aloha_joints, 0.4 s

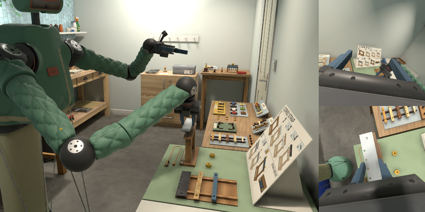R joints 56 26 -51 96 -105 91 -33, 812 -6 174, 0 44 -90, 100 -1 0, 38. L joints 42 62 -28 135 38 -43 -128, 719 243 477, 87 -49 -7, -47 -87 16, 110. Torso joints 762. Base. Camera 961 -1216 597, -22 94 -27, 97 23 1
[0.738, 1.090, -0.489, 2.354, 0.657, -0.744, -2.236, 1.00, 0.973, 0.456, -0.882, 1.683, -1.841, 1.588, -0.581, 0.34, 0.762, 0.000, 0.000, 0.000]

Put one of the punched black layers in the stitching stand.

[0.739, 1.090, -0.489, 2.354, 0.657, -0.744, -2.236, 1.00, 0.970, 0.457, -0.883, 1.683, -1.843, 1.583, -0.583, 0.00, 0.762, 0.000, 0.000, 0.000]
